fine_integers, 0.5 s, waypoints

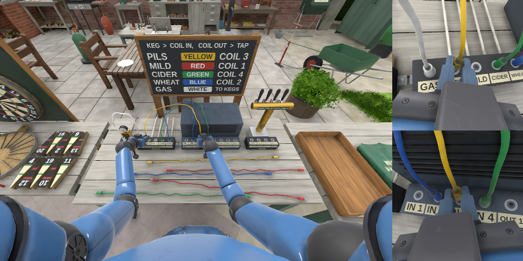R 683 -33 108, 76 21 -61, 26 -96 0, 15. L 681 341 108, 77 -21 -60, -26 -97 0, 15. Base. Head 0 50. Camera 107 0 877, 64 0 -77, 0 -100 0
68250,-3342,10810,-26899,-3599,-13261,1521,68143,34125,10788,26839,-3512,13423,1520,0,0,0,-12,8799

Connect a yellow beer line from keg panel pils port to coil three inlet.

68320,-3329,9216,-26780,-3457,-13460,8,68313,34241,9367,26832,-3512,13425,3,14,18,2,3,8799
